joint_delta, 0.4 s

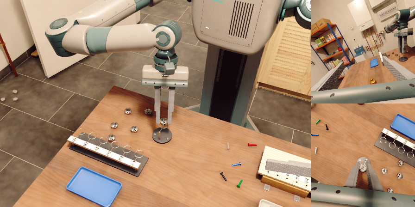R joints 77 28 -76 134 -112 100 76, 485 -52 71, 30 13 -95, 41 -91 0, 24. L joints 43 45 -13 83 126 -76 104, 676 285 240, 24 -97 -7, -93 -21 -30, 128. Torso joints 606. Camera 1054 235 785, -62 -34 -71, -48 88 -1

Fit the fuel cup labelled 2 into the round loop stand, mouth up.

R496500497500493498500495
